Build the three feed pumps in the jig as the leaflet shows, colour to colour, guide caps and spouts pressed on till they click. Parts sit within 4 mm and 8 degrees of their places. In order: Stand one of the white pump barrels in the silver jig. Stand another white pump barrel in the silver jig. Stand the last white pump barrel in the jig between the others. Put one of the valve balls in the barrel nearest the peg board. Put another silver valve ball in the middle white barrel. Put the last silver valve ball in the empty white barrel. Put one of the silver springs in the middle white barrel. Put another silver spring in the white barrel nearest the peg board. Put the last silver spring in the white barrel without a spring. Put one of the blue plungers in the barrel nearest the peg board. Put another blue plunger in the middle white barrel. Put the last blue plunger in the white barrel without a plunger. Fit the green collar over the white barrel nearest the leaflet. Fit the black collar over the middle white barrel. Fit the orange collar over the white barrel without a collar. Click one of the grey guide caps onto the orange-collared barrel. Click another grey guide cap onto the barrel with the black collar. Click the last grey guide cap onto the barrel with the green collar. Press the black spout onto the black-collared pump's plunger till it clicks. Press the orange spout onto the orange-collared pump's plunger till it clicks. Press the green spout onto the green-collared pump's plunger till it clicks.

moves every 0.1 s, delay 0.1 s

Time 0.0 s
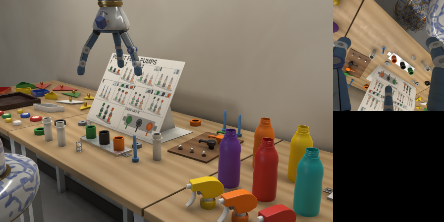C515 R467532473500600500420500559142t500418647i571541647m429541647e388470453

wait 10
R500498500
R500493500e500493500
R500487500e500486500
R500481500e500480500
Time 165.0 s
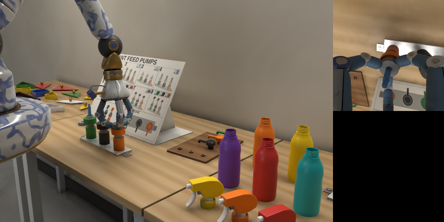C515 R463585513507599485467517593028t500479628i521510631m480510631e419453514

R500496500
Rt500516490i476486479m524486479
Rt500512493i480488484m520488484
Rt500509495i484490489m516491488
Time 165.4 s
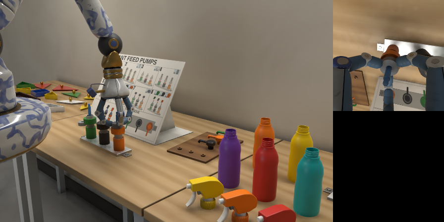C515 R463584513507599485466517593028t500480630i520511632m481511632e418452514

Rt500508496i485491490m515491489
Ri486491490m514491490
Rm514492490
Ri486492491
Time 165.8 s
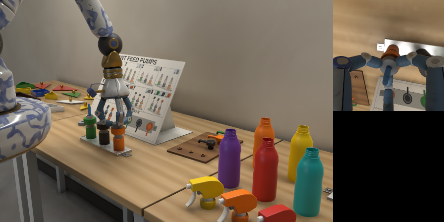C515 R463584513507599485467517593028t500479630i520511632m481511632e418452514

R500500500t500506497i490494494m510494494
R500501500t500502499i497498498m503498498
Rt500499500i501500500m499500500
R499501501t500498500i501501500m499501500
Rt500498500i501501500m499501500
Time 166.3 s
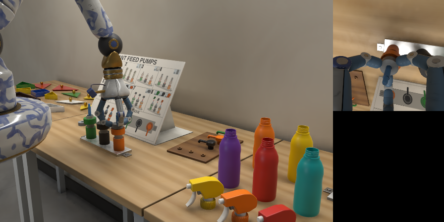C515 R463584513507599485467517593030t500478630i521511633m480511632e418452514

R499500501t500497500i502501500m498501500
Rt500493501i505503500m495503500
R499500501t500493502i504503500m495503500
R499498501
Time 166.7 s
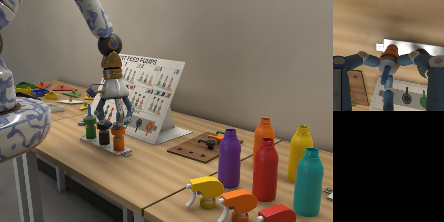C515 R462584513507599485467517593036t500475630i523513633m478513633e418452514

R500490501
R500480500m499501500e486490494
R500470500
R498466503
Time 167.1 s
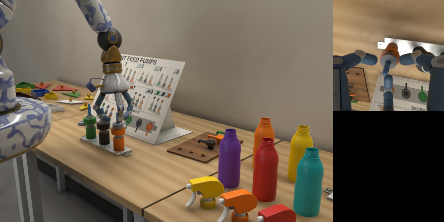C515 R462578514507599485467516593044t500470632i526515633m474515633e415450513

R492471513500497500500t500500501
R485479525500494501500
R477487538500490502500
R472493545501487503500
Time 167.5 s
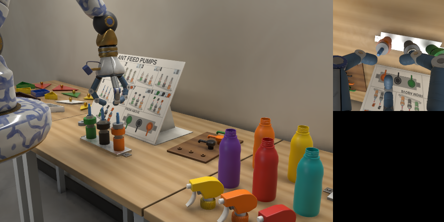C515 R458567521507599486461516591045t500469633i526515633m474515633e406444508

R470498548502484504500
R470501548502483504500
R470505547502482504500e492508515
R470509546503481504500e493511517
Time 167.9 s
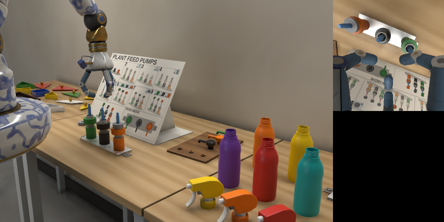C515 R446567542506599489440512579045t500469633i526515633m474515633e401445511

R472513545503481504500
R473518544503481503500
R473523542503481503500
R473527541503481503500
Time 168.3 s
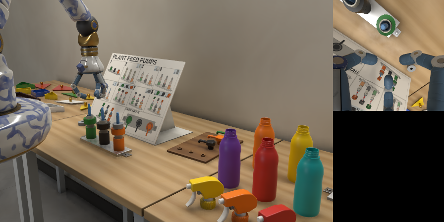C515 R434573561503600493420507560045t500470633i526515633m474515633e399450519

R475530539504482503500
R477533538504483502500
R477536536503484502500
R479537532503486502500
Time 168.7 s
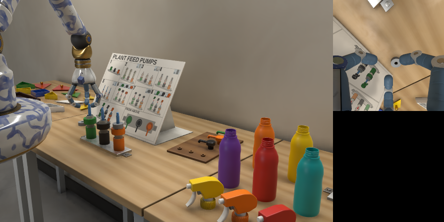C515 R424586578501600497407502537045t500470633i526515633m474515633e400461530

R485533524503490501500
R491525516502494500500
R495514508
Re498503502
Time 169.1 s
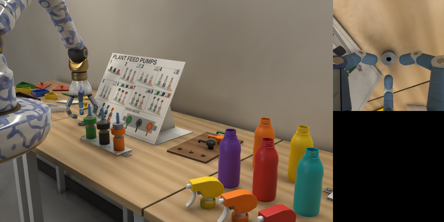C515 R418598587500600499403501525045t500470633i526515633m474515633e400473538

hold
hold
hold
R500501500
R500507500
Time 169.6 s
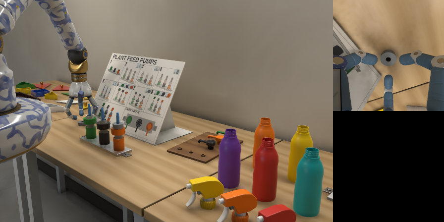C515 R418599587500600500403500525045t500470633i526515633m474515633e400474539

R501514499
R501516499
R500514499
R500508499
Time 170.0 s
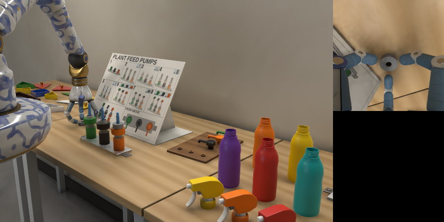C515 R418603587500600499403500525045t500470633i526515633m474515633e401477541

R500502500501500500500
hold
hold
Rt500504500i497499500m502499500
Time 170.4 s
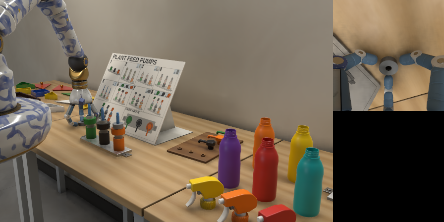C515 R418606587500600500403500525045t500470633i526515633m474515633e401478541

Rt500507500i496498500m507496500
Ri496498500m506496500
Rt500504500i496497500
Rt500503500i496497500m504498500
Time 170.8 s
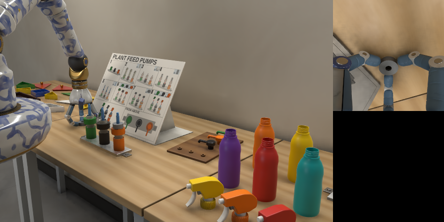C515 R418606587500600500403500525033t500476633i522513633m479512633e401478541

Rt500503500i496498500
Rt500502497i494497496m506497496
Rt500512492i482490487m518490487
R501498499t500519486i474485477m526485477
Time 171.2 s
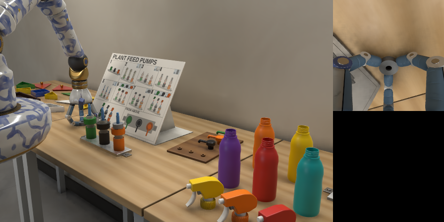C515 R418606587500600500403500525029t500477632i520511632m481511632e401478541

R502489497t500518488i476486480m524486480
R504479492t500517489i479486482m524488481
R510470481t500515490i481487484m523489483
R516464471t500514491i482487486m522490485e505464476
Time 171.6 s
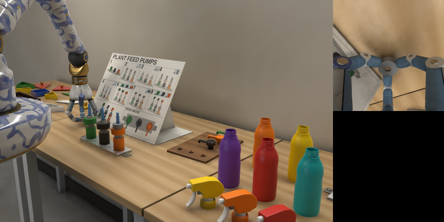C515 R419600585500600500403500525027t500478632i518512631m480509631e401474539

R519462465t500513492i483488487m521491486e505463472
R520462463i484488488m520491487
R521463462t500512492i485489488m519491487
R521464461499501500500t500512493i485489489m519492488
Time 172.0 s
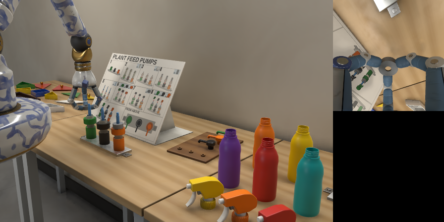C515 R427584570500600501403500525027t500478632i518511631m481510632e404458527

R522465461t500511493i486489489m518492488
R523467460
R525471457
R526477455i486490490m517492489
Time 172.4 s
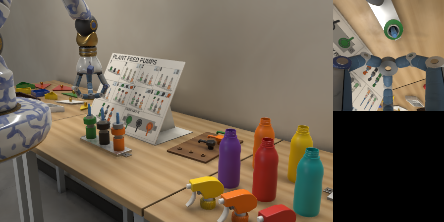C515 R436570553500600501403500526027t500478632i518511631m481510632e406446511

R527482453
R526487453e502489474
R521495461
R515501472
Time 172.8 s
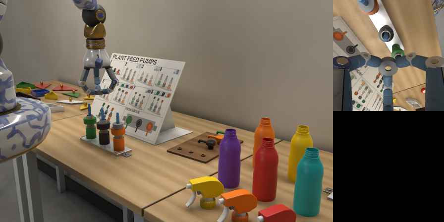C515 R446563533500600501403500526027t500478632i518511632m481510632e407439497

R508503486
R503501495
hold
hold
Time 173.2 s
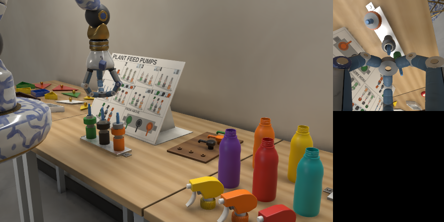C515 R449564528500600500403500526027t500478632i518511632m481510632e409438495

R500510500499501499500i487489490m517493489
R500520499
R499524499
R499522499500500499500
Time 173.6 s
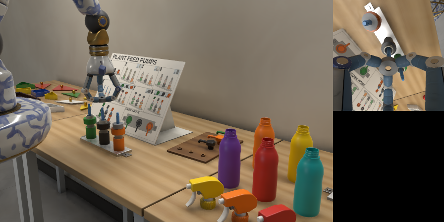C515 R449569528500600499404501527027t500478632i519511632m481510632e410440497

R499517500
R500514501
R501517500
R501520500
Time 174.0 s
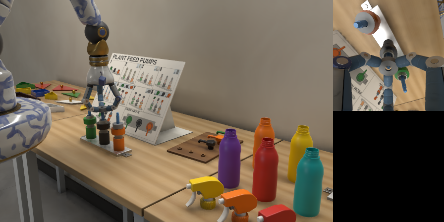C515 R449576528501600499404502527027t500478632i519511632m481510632e414443502

R500519501
R500516501
R500514500
R500512500
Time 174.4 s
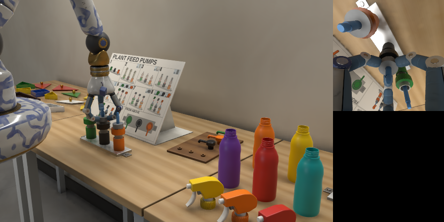C515 R449584528501600499404502527028t500478632i519510632m481510632e419448507

R500512500
R500515500t500513492i481490487m519490487
R500513500t500516491i477488484m522488484
Rt500517491i476488484m523487484
